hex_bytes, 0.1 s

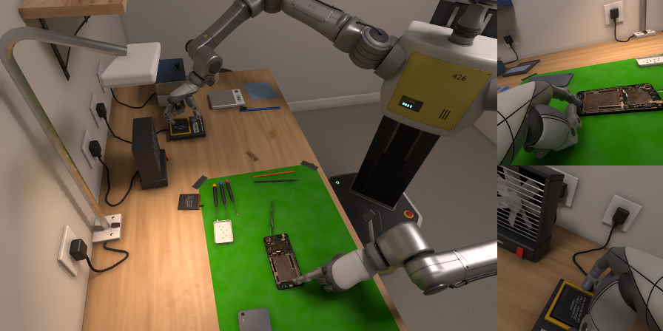R -216 697 858, 2 97 -25, -97 -3 -22, 37, tips 13 14 126, 16 86 127, 7 48 68, -11 47 61. L 201 747 323, -31 92 24, 81 13 57, 0, tips 27 -86 102, 31 -119 131, 6 -43 71, -11 -41 63. Camera 746, 2 73 68, 100 -3 0

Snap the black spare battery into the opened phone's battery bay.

8D47647AA809808812A728008008008008008008008048118007F781D8008047FC800800800FFF800800800800800800800800800800800800
